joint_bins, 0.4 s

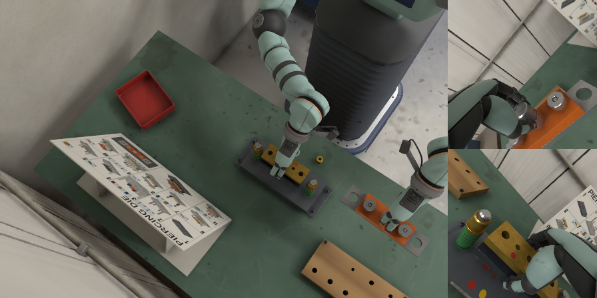R joints 71 5 -42 68 49 -104 88, 603 62 98, 0 0 -100, 100 0 0, 48, tips 13 10 105, 18 70 105, 3 70 105. L joints 53 38 6 95 75 -125 55, 605 332 242, 8 0 -100, -100 0 -8, 16, tips 12 -25 104, 19 -55 105, 3 -51 105. Torso joints 243. Base. Camera 957 218 1303, -23 -25 -94, -60 79 -6

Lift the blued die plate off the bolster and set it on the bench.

106 135 120 183 143 83 166 103 128 128 128 128 128 128 128 128 128 128 128 128 128 127 129 127 2 128 128 128 128 128 128 128 128 128 129 128 128 128
